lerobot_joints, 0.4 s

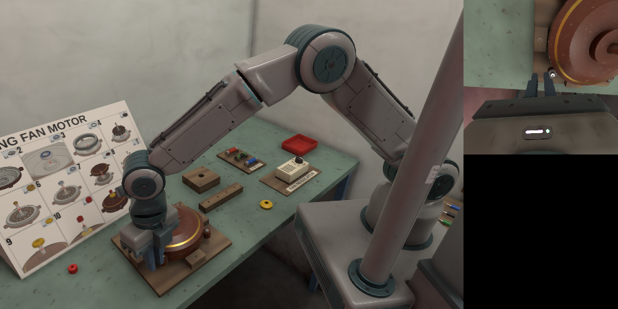R joints -91 45 3 86 -2 49 49, 31 585 65, -1 0 -100, 71 -70 0, 12. Torso joints 514. Camera -415 515 590, 85 -16 -51, -16 -99 5
{"j1.pos": -90.6, "j2.pos": 44.9, "j3.pos": 3.1, "j4.pos": 85.7, "j5.pos": -2.4, "j6.pos": 49.5, "j7.pos": 49.0, "grip.pos": 11, "t1.pos": 514.0}

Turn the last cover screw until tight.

{"j1.pos": -87.3, "j2.pos": 45.6, "j3.pos": 8.1, "j4.pos": 84.8, "j5.pos": -7.2, "j6.pos": 50.2, "j7.pos": 31.4, "grip.pos": 11, "t1.pos": 514.0}
